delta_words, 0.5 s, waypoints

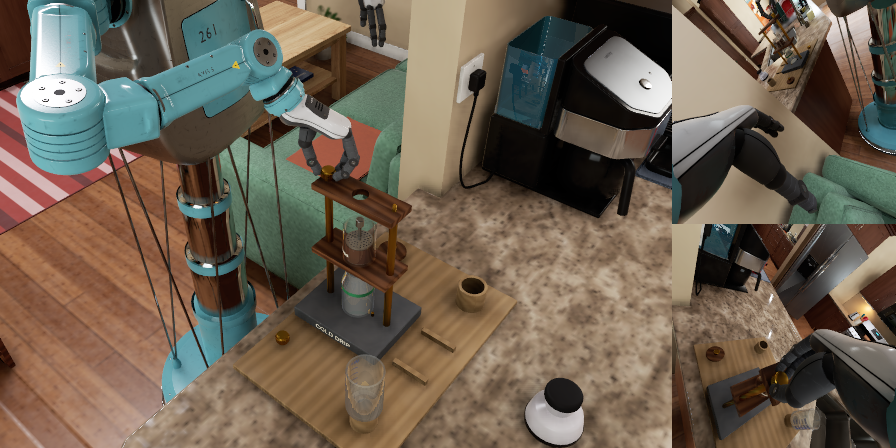R -19 611 832, -1 100 0, 99 1 -13, 18, tips 14 32 124, 21 64 125, 4 64 125. L 81 695 1531, 0 100 0, -26 0 97, 96, tips 15 12 123, 21 -106 124, 4 -106 125. Base. Camera 938, -1 66 75, 100 1 0

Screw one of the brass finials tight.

R right 1 up 1 near 1 cw 26 tipright 1 close 15t502507498i500494498m500498499 L right 0 B500500500
